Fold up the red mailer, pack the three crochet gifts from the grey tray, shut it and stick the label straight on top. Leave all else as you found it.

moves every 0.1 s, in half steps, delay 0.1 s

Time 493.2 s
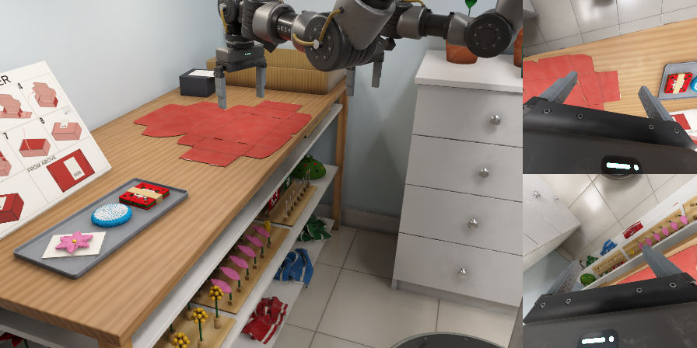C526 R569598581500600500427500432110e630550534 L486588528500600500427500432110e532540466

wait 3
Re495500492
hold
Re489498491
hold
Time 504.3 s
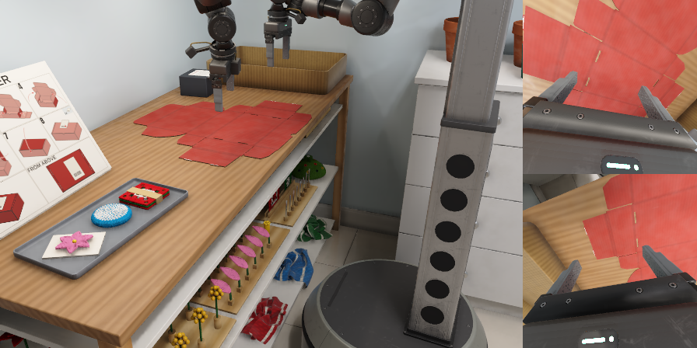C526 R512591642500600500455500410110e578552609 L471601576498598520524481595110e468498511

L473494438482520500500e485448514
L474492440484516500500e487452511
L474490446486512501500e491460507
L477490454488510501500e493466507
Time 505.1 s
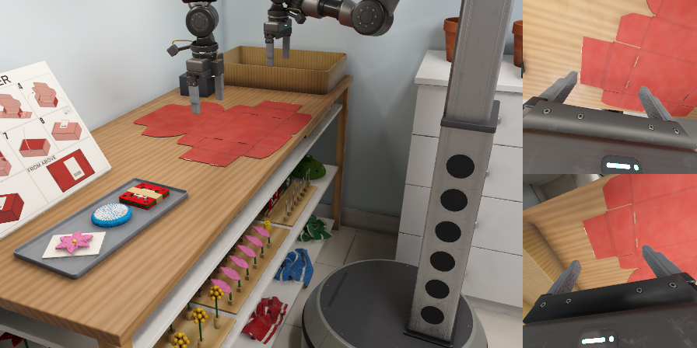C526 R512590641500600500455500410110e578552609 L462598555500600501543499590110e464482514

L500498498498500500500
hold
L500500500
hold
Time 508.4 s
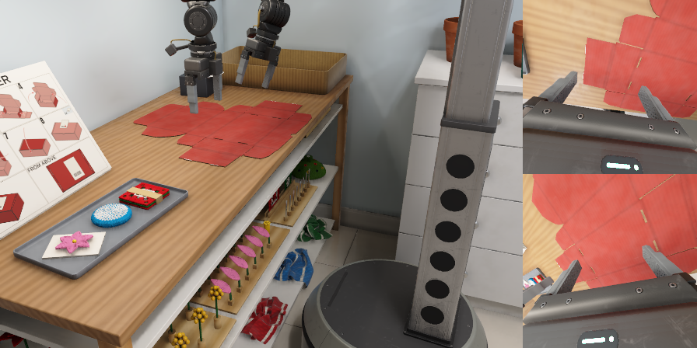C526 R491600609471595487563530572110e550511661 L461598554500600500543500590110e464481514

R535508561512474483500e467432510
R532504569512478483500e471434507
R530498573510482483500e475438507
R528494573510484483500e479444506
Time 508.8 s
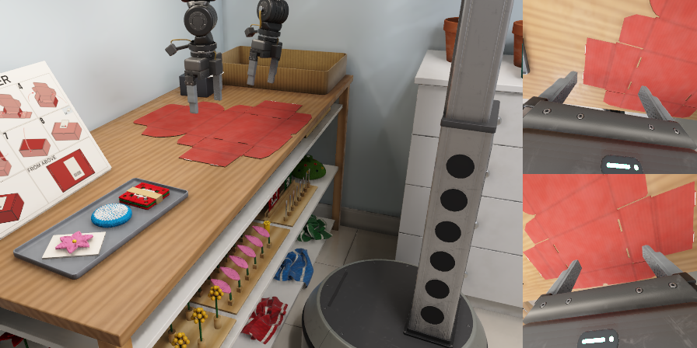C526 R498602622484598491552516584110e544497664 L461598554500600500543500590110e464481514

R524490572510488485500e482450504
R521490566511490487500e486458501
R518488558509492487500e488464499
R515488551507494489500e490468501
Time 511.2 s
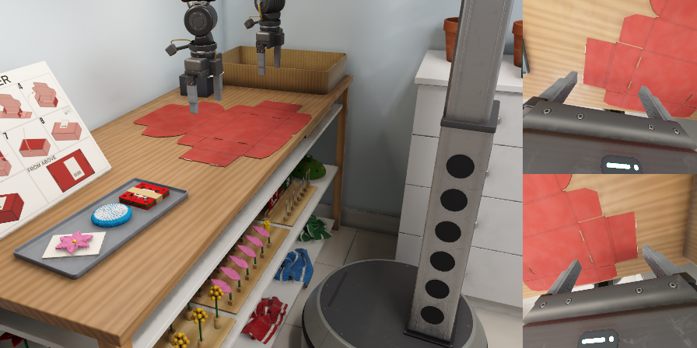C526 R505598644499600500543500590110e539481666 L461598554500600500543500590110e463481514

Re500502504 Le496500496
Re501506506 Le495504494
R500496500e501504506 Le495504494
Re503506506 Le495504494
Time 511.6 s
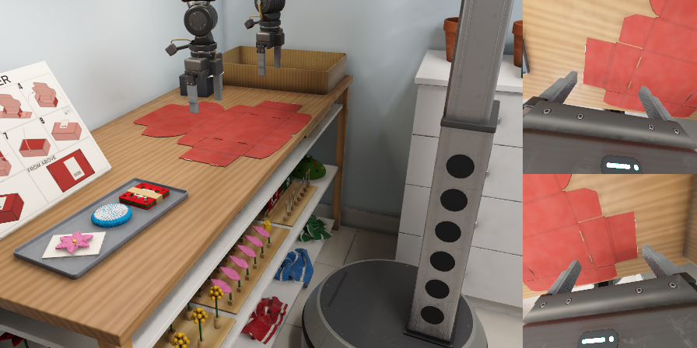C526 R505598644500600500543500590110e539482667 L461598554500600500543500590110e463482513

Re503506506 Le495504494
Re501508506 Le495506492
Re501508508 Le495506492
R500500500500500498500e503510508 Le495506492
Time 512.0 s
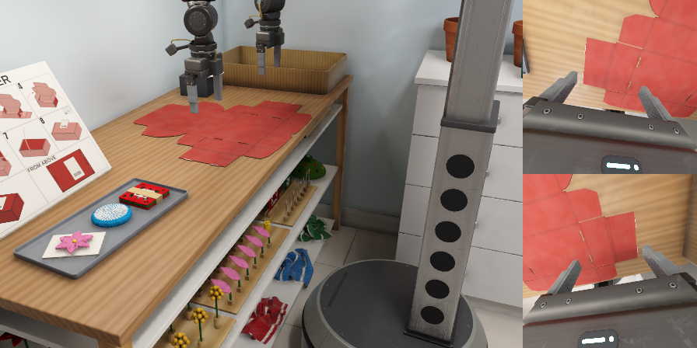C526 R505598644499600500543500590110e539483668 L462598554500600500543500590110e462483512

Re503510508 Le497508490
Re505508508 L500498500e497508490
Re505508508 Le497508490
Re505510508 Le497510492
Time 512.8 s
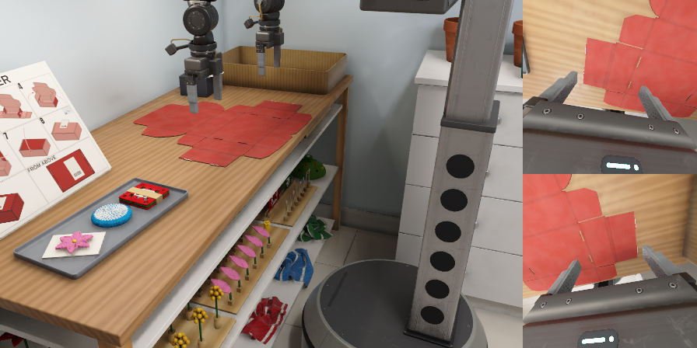C526 R505598644500600500543500590110e541487671 L461598554500600500543500590110e461487508

Re507510505 Le501510492
Re506510503 Le501510492
Re506508503 Le501510492
Re506510503 Le503508494
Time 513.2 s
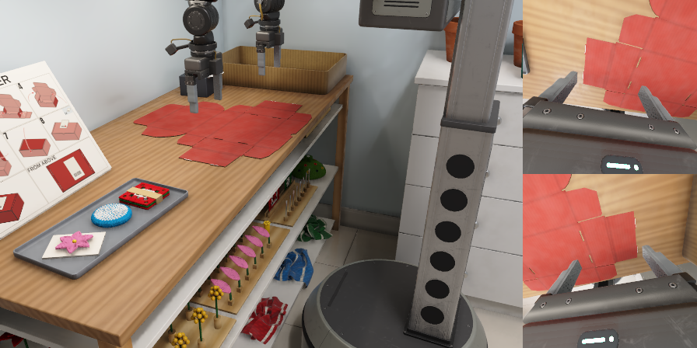C526 R505598644500600500543500590110e543489672 L461598554500600500543500590110e461489506

Re508510503 Le503508494
Re508510501 Le503510492
Re508510501 Le503512492
Re508510501 Le505510491
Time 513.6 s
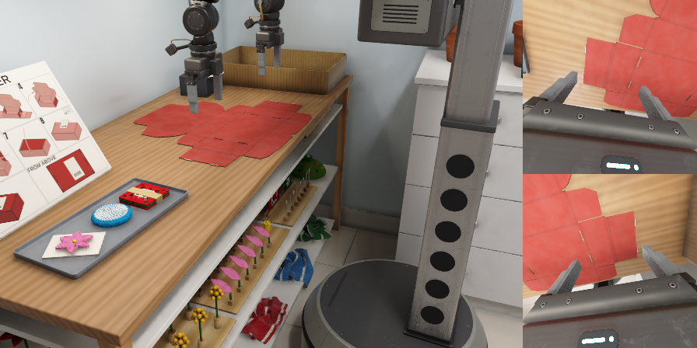C526 R505598644500600500543500590110e544491673 L461598554500600500543500590110e461491505

Re510512501 Le505512493
Re510514501 Le505512491
Re510512501 Le505512491
Re510512499 Le507512493
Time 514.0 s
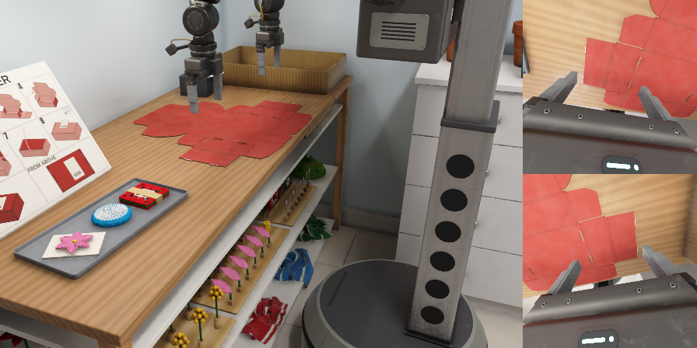C526 R505598644500600500543500590110e546493673 L461598554500600500543500590110e462493503

R500500500e512512499 Le507512493
Re512514499 Le507514491
Re512512499 L500500500e509514491
Re510512497 Le507512493
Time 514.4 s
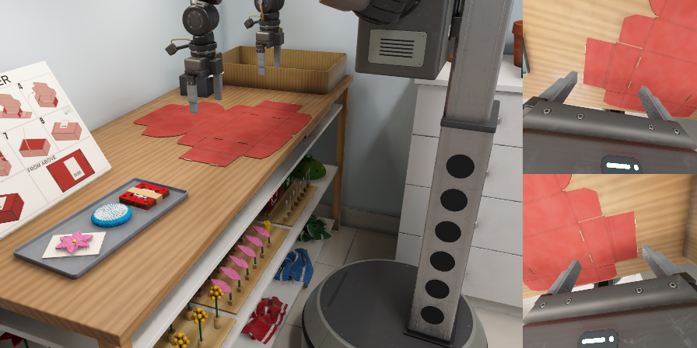C526 R505598644500600500543500590110e549496673 L461598554500600500543500590110e464496501

Re508510497 Le508510495
R500500500e506508499 Le506508495
Re506510499 L500502500e506508495
R500502500 Le504508498
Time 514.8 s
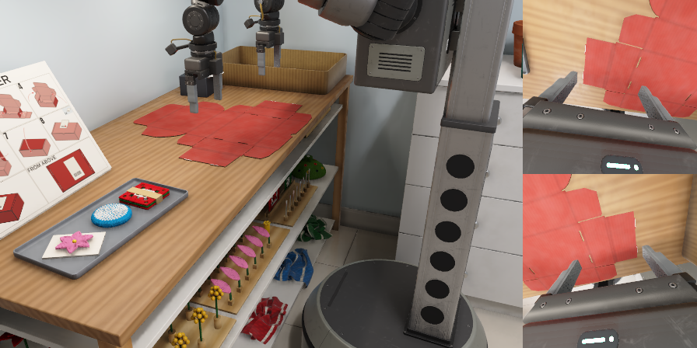C526 R505598644500600500543500590110e551498672 L461598554500600500543500590110e465498500

Re504506498 Le504506498
hold
Re502504500 Le502504498
hold
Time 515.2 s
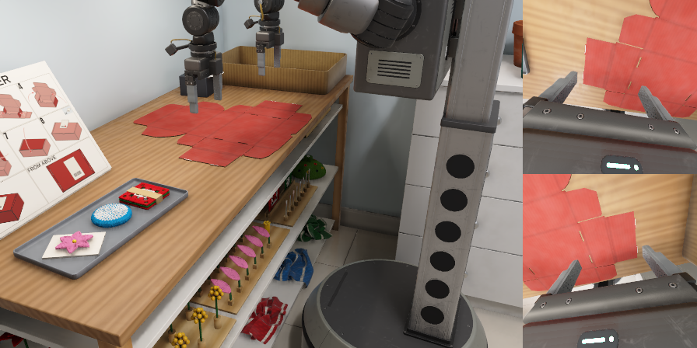C526 R505598644500600500543500590110e551499672 L461598554500600500543500590110e466499500

hold
hold
hold
R481530514500500500460 L479530506500500500460
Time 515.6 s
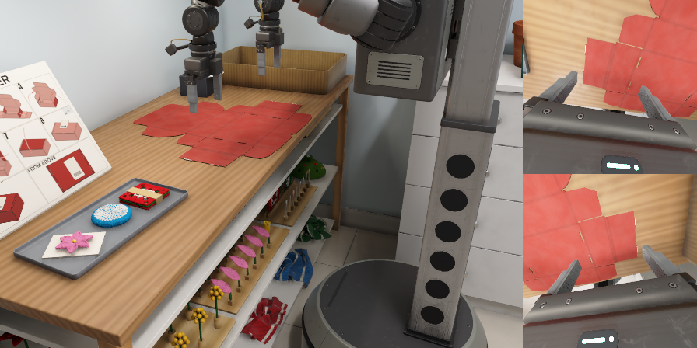C526 R505598644500600500543500590110e552499672 L461598554500600500543500590110e466499499

R459560529500500500460 L453560513500500500460
R440586543500500500460e462582498 L430586522500500500460e479578530
R432594545500500502460e459590492 L422594524500500500460e482588534
R442586542502500502460 L432586519500500502460
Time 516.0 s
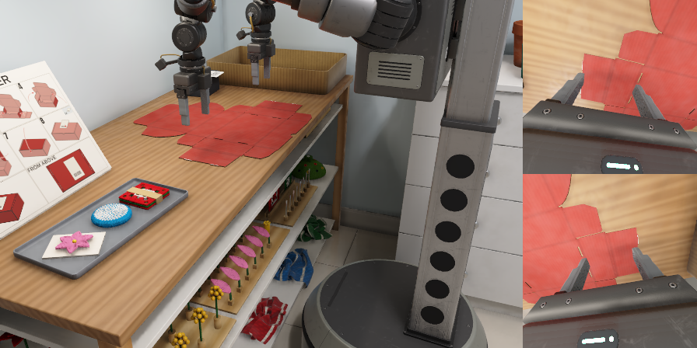C526 R496610650501600500543500590071e547508672 L451611557501600500544500590080e463508503

R453566533502500502460 L447566514500500502460
R474536519500500502460e483542492 L471536507502500502460
R491514507500500502461 L488514503502500502460
L498500500500500502470
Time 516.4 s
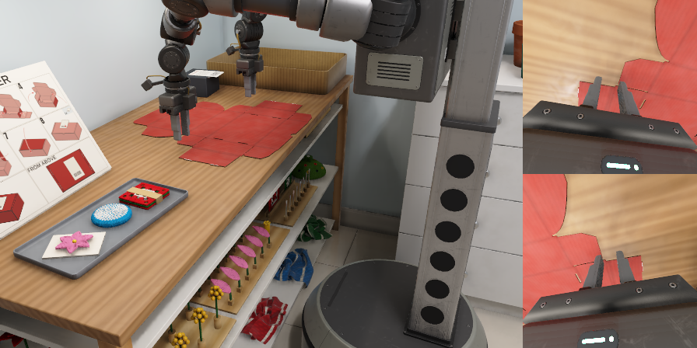C526 R488622656500600500543500590017e540521669 L442622559501600500544500590023e462521510

hold
hold
hold
hold
R500524500 L500524504e496530500
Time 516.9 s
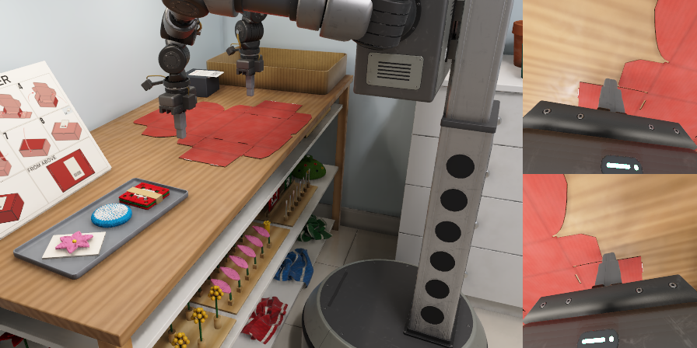C526 R488622656500600500543500590000e541522669 L442622559500600500544500590000e462521510

R498546500 L501546508e494552505
R498548498 L501550506e497548508
R496532496 L499532506e501522512
R500518496 L502518504e501512506
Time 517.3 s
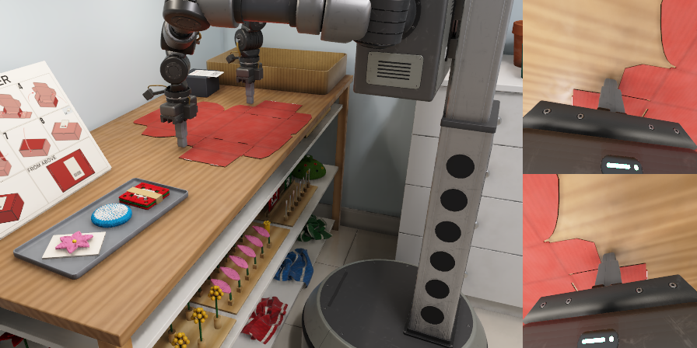C526 R488630655500600500543500590000e539526668 L442630561500600500544500590000e461528511

R502512498 L504510504e500508504
L504512504
hold
hold
R497508488 L507508513
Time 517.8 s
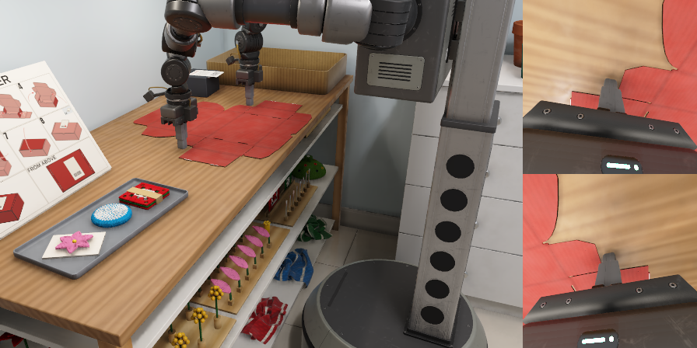C526 R488631655499600501543500590000e539528668 L442631561499600500543501590000e461529512

R492504481 L512504521
R492502479 L512502523
R495498488 L507498511
R497490492 L505490508
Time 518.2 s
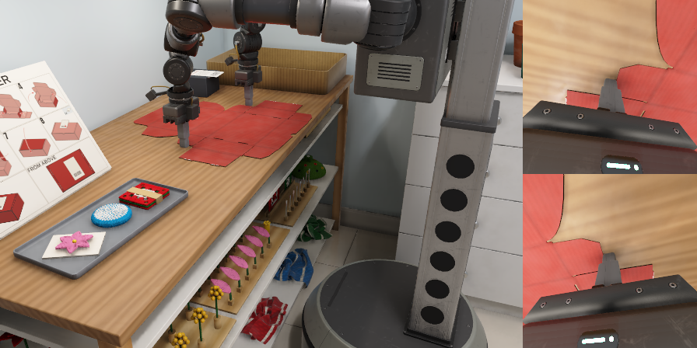C526 R487631653500600501543499590000e538528666 L443631563499600499543501590000e462529514

R497482492 L505482508
R495474488 L505474508
R495472487 L507472509
R495472487 L505474512
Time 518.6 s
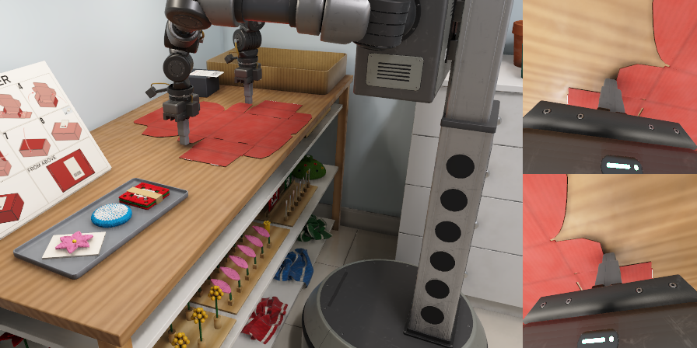C526 R487628653500600501544499590000e538526667 L443628563499600499543501590000e462527514

R493476487 L505478513
R495486490 L505486510
R498498496 L502496504
R505514508 L497514494
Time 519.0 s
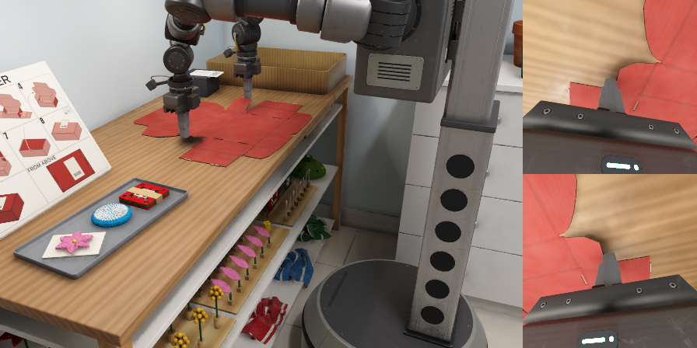C526 R486623652500600501544499590000e538523666 L444623564499600499543501590000e462524514

R508526517 L492526485
R508532515 L492532485
R503530508 L495528492502500500500
R497520494492500503500 L505520506508500497500
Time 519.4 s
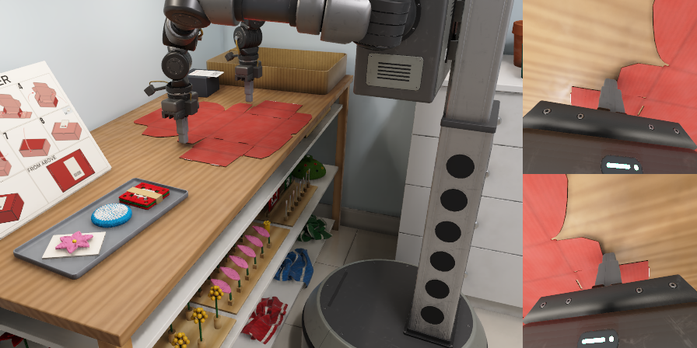C526 R487628654500600500543500590000e539526668 L443628562500600500543500590000e462527512

R495510487483500508500 L507510513517500492500
R494496485466500518500 L508496515534500482500
R494486485448500526500 L507486513552500474500
R492478481441500528500 L510478519559500472500
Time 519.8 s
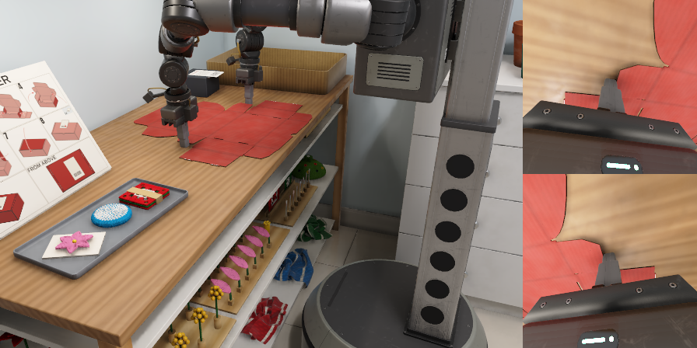C526 R487630653494599489543513589000e543530673 L443630563506599511543487589000e460531505

R489476477446500526500e568534557 L511476523556502474500
R485476469460498520500 L515476531540502482500
R480480460477498512500 L520480540525502489500
R479484456494500503500 L521484544506500497500
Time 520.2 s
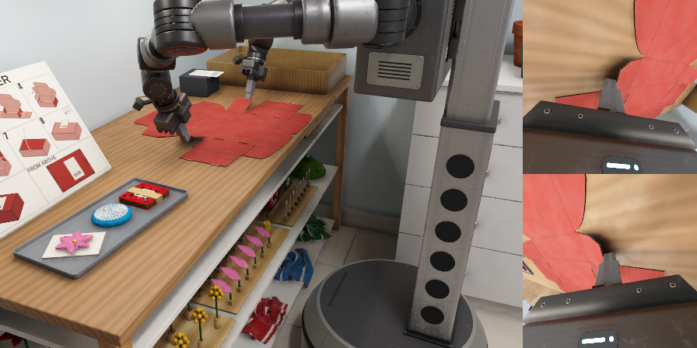C526 R485625650478587455538550578000e557536685 L445625566522587545538450578000e459537486

R479482458508500497500 L521482542492500503500
R479478458521500490500 L521478542479500510500
R479480454531500485500 L523480544469500515500
R477492450536500482500 L525492550464500518500e513450619
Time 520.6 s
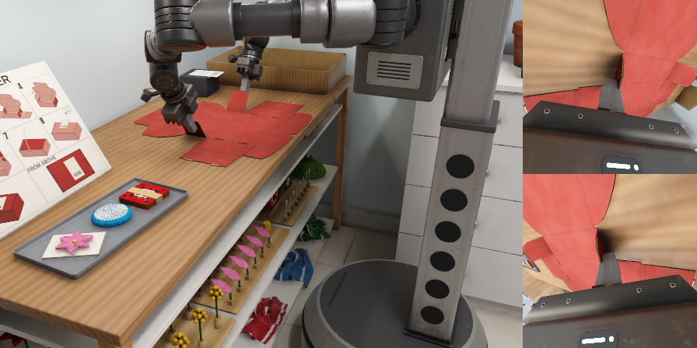C526 R481622642479588458538547580000e552533682 L449622575521588542539453579000e459535492

R474508448538500482500 L526506552462500518500e522462632
R477522454538500482500 L521522548460500518500
R482532464536500482500 L518532538464500518500
R487538475533500484500 L513538525470500517500
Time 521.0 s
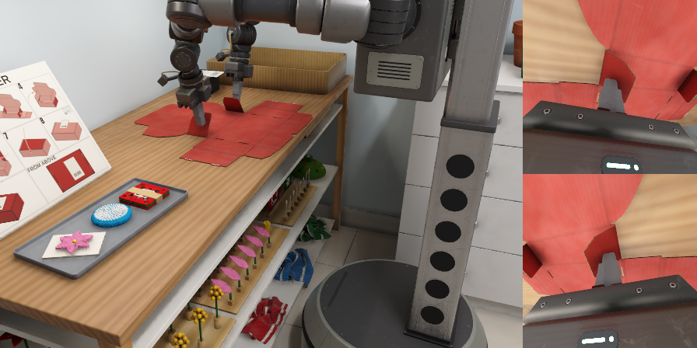C526 R476622632491598482543520588000e535527664 L454622585509598518543480588000e463528518

R492538485525500489500 L508538515475500513500
R497526492515500494500 L505526506485500508500
R500504500 L500504500
R505470510 L495472490
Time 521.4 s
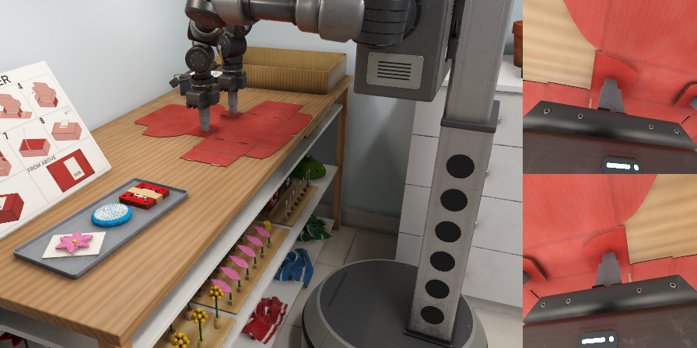C526 R475629628499600500543501590000e526530648 L456628588500600500544500590000e470530535

R512436521 L490436479
R519406528 L488404467
R533400527e534420537 L500400458
R564430533 L517430430
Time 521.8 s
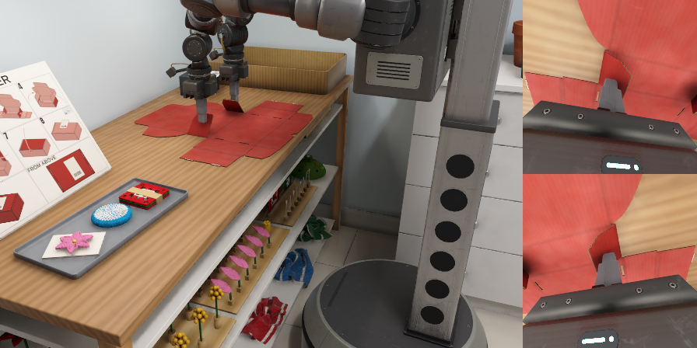C526 R476618631499600500543500590000e529521652 L454618585500600500544500590000e468522530

R602474535500500498500 L535474398e473468398
R636500530 L559498375e473478380
R653506518 L581506369
R661524499 L601526375
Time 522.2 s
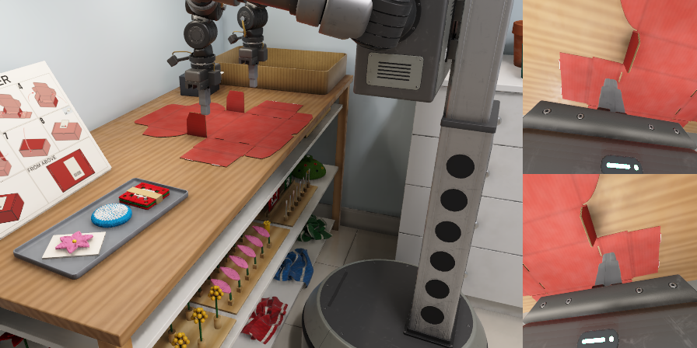C526 R495609638499600500543500590000e542512667 L460609566499600501544500590000e463514510

R655548483e550526555 L611548390
R638568475 L607566406
R614570476 L589568426
R567544483 L554546458
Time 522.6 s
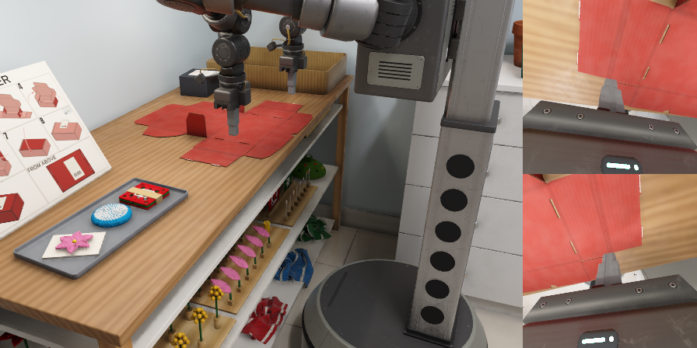C526 R526617636499600501543500590000e553516680 L481617543499600501544500590000e460519494

R525516491
L504502498
hold
hold
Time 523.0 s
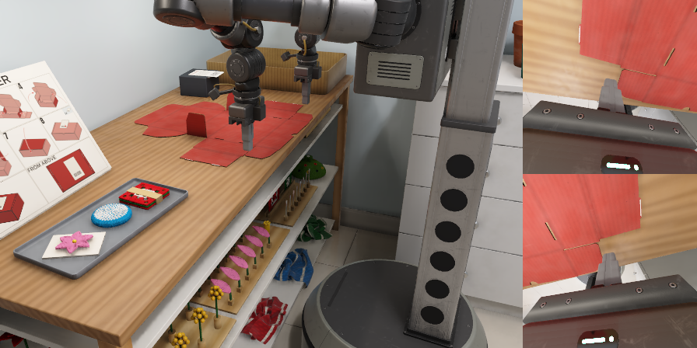C526 R534623633500600500544500590000e553521681 L488623538500600500544500590000e460524493

R504522500 L504522500
R508542499 L508542499e497528512
R506544499 L506544499e500530516
R500528500 L502528502e499520506
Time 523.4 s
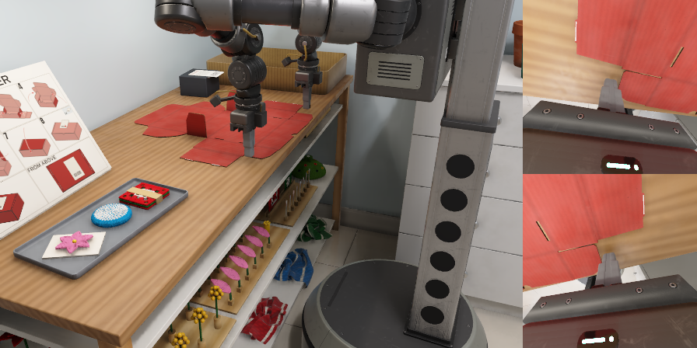C526 R535628633500600500543500590000e553525681 L489628538500600500544500590000e459527494

R498514496 L502514502
R497506492 L505504506
R494506485 L507504513
R492504479 L510504521
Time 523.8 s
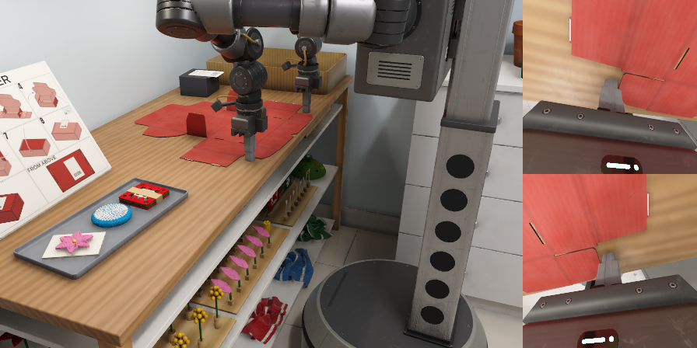C526 R535631633500600501543499590000e552528681 L490631539500600500544500590000e459530496

R490502479 L506502515
R492500485 L500498504
R493492491 L500492504
R495484490 L503482506
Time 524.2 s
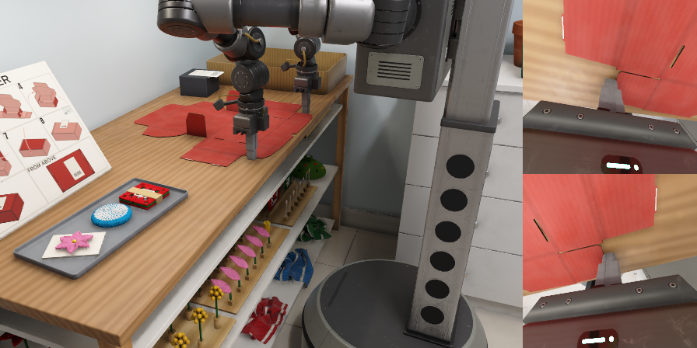C526 R534630631500600501543499590000e549528679 L490630540500600499544501590000e459530499

R495476490 L505474510
R497472490 L507472511
R495472488 L507474513
R495476487 L505478513
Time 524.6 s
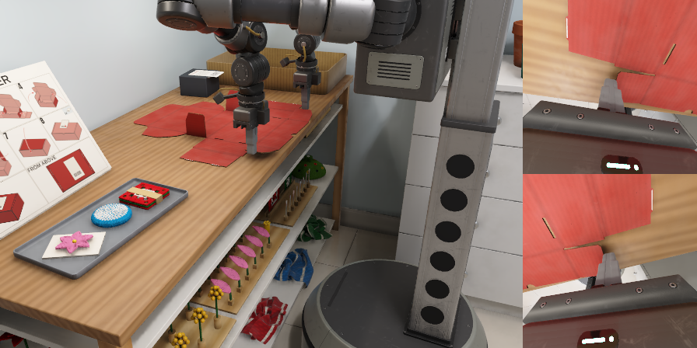C526 R534626630500600501543499590000e549525678 L491626541499600499544501590000e460526499

R495488490 L503486510
R498498498 L500498504
R503514508e509508507 L495514492
R508526515 L492526485
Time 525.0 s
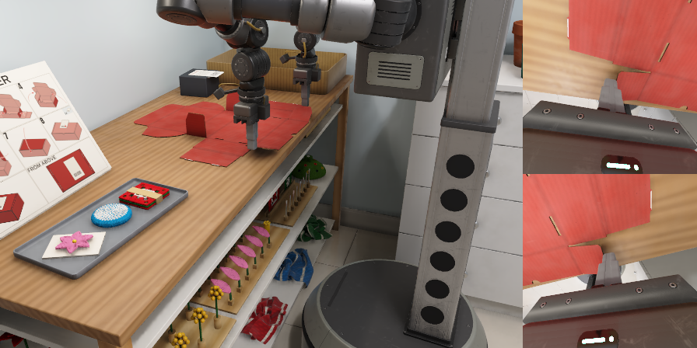C526 R534624630500600501543499590000e549523678 L491624541500600499544501590000e460524500

R508532515 L492530485
R503528508 L497528492
R500520496492500503500 L503522506508500497500
R495510487483500508500 L507510513517500492500
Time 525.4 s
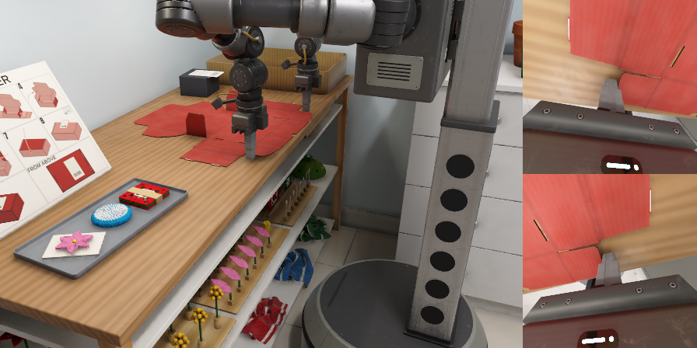C526 R535630632500600500543500590000e551527680 L490630539500600501544500590000e459529496

R494498485466500518500 L509498513534500482500
R494488483448500526500 L509488513550500475500
R492480481441502528500 L510480517559500472500e531540322
R488474477445500528500 L511472523558500474500e541540353
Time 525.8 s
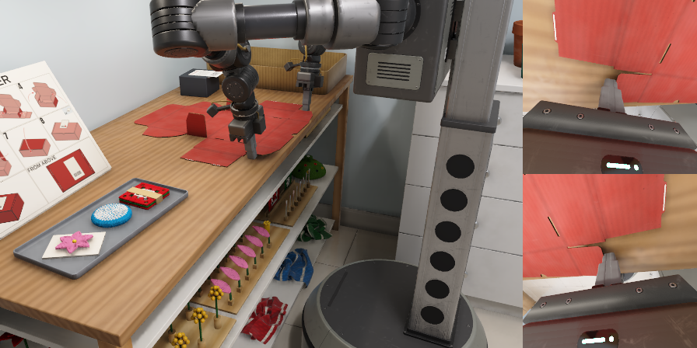C526 R534629630488596474542529586000e567533691 L491629541513596525542471586000e460535477

R483474470460500522500 L513472531542500481500e529530416
R478478462475500513500 L518478538525500489500e510516477
R477484458492500503500 L519484542506502497500e489502529
R478482460506500497500 L519482542492500503500e477484565
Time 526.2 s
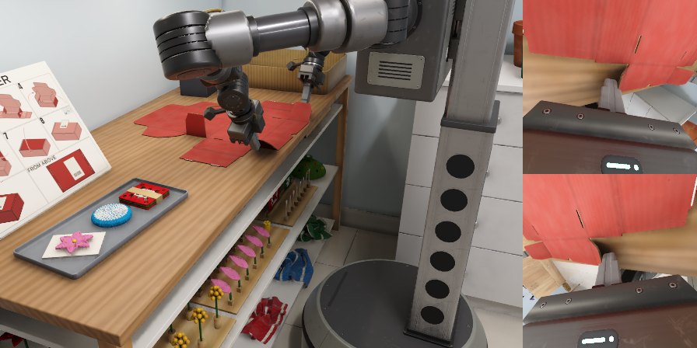C526 R531625624477585452537553576000e586539699 L494624547523585548537447576000e465541457

R479478456521500490500 L521478544479500508500e468462612
R479480454531500485500 L523480546469500513500
R477492450538500482500e337436403 L526492552464502518500
R472508449540500482500e334446377 L524508554462500520500
